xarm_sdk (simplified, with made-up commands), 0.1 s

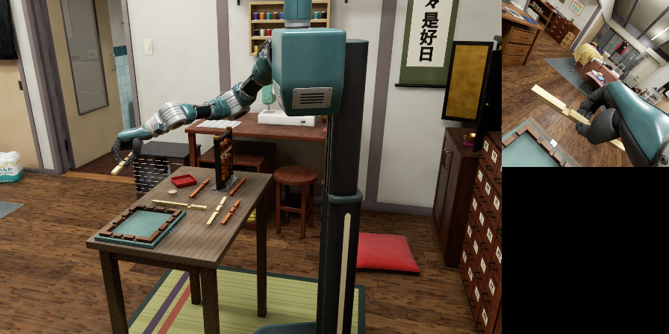R 587 -135 997, 37 1 -93, 93 -7 37, 8, tips 15 34 124, 24 57 125, 7 57 125, -10 43 56, -22 42 51. Base. Camera 278 1146 1440, -8 -93 -35, -100 9 -2
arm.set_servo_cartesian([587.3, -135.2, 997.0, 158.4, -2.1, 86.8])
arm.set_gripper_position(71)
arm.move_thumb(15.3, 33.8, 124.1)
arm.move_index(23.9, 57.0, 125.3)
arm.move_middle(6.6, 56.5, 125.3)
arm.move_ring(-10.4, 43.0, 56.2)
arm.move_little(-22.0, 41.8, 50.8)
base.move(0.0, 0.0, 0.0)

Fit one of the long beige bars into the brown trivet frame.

arm.set_servo_cartesian([587.9, -135.5, 985.9, 158.5, -2.3, 85.0])
arm.set_gripper_position(0)
arm.move_thumb(15.0, 42.1, 121.5)
arm.move_index(22.7, 54.1, 124.1)
arm.move_middle(6.2, 52.3, 123.5)
arm.move_ring(-10.5, 43.2, 56.1)
arm.move_little(-21.6, 41.7, 50.7)
